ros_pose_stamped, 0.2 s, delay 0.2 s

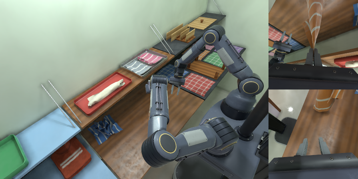R 451 -93 170, -20 52 -83, 93 37 1, 33. L 461 148 373, 44 -39 -81, 67 75 0, 2. Base. Camera 50 659 1013, 55 -48 -69, -72 -69 -10
right_pose: {position: {x: 0.4514, y: -0.0935, z: 0.1699}, orientation: {x: -0.537, y: -0.792, z: -0.166, w: 0.239}}
right_gripper: {position: 0.0332}
left_pose: {position: {x: 0.4607, y: 0.1480, z: 0.3732}, orientation: {x: 0.338, y: 0.889, z: -0.112, w: 0.288}}
left_gripper: {position: 0.0019}
base: {forward: 0.0000, left: 0.0000, turn_left: 0.000}

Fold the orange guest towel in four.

right_pose: {position: {x: 0.4542, y: -0.0633, z: 0.1671}, orientation: {x: -0.526, y: -0.815, z: -0.132, w: 0.205}}
right_gripper: {position: 0.0323}
left_pose: {position: {x: 0.4358, y: 0.1912, z: 0.3459}, orientation: {x: 0.315, y: 0.897, z: -0.105, w: 0.292}}
left_gripper: {position: 0.0000}
base: {forward: 0.0000, left: 0.0002, turn_left: 0.000}
